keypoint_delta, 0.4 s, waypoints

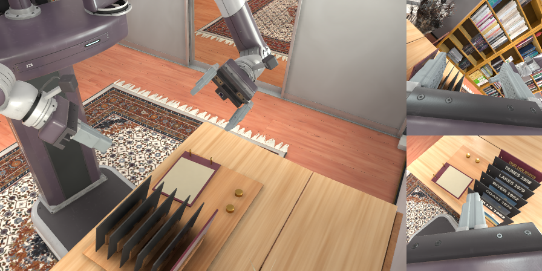R -201 474 527, 70 70 13, 25 -7 -97, 0. L 29 418 584, -48 6 -88, -69 -64 34, 94. Base. Camera 741, 1 65 76, 100 -1 0

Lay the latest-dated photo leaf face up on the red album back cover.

R501500499497503501499501492 L495487474470552528499471491 B500500500
